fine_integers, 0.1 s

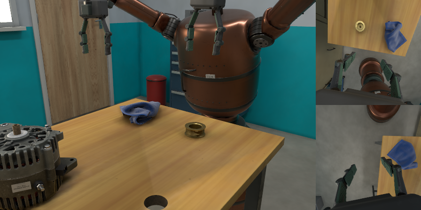R 674 -205 967, 0 -1 -100, -29 96 -1, 90. L 570 205 996, 4 -4 -100, -8 -100 4, 91. Camera 1341 660 1103, -73 -61 -32, -64 77 0
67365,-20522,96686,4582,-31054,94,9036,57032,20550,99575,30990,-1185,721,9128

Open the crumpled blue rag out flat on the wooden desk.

67922,-15671,92740,8086,-30410,25,5042,63283,17778,96031,30478,-2239,1595,5135
